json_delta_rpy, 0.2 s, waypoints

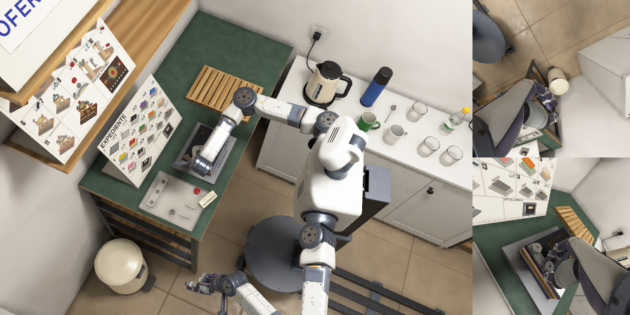R 554 -138 88, -1 -5 -100, 23 -97 5, 18, tips 16 31 124, 24 64 125, 6 65 126, -10 43 56, -22 42 51. L 463 403 159, 95 -3 -31, 31 1 95, 10, tips 15 -34 124, 24 -59 125, 7 -60 125, -10 -40 66, -21 -39 59. Camera 397 645 1703, -1 -46 -89, -98 -17 10

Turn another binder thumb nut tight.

{"right": {"position": {"x": 0.2, "y": -0.7, "z": -0.3}, "rotation": {"roll": 0.1, "pitch": -0.1, "yaw": 0.6}, "grip": 0.34, "thumb": {"thumb_x": 0.0, "thumb_y": -7.6, "thumb_z": 0.1}, "index": {"index_x": 0.1, "index_y": 8.1, "index_z": 0.0}, "middle": {"middle_x": 0.0, "middle_y": 6.7, "middle_z": 0.1}, "ring": {"ring_x": 0.0, "ring_y": -1.0, "ring_z": 4.0}, "little": {"little_x": 0.0, "little_y": -2.0, "little_z": 4.0}}, "left": {"position": {"x": 0.0, "y": -0.4, "z": 0.9}, "grip": 0.11, "index": {"index_x": 0.0, "index_y": 0.2, "index_z": -0.1}, "middle": {"middle_x": -0.2, "middle_y": -0.8, "middle_z": 0.1}, "ring": {"ring_x": -0.1, "ring_y": -0.2, "ring_z": -1.2}, "little": {"little_x": 0.3, "little_y": 0.0, "little_z": 0.1}}}
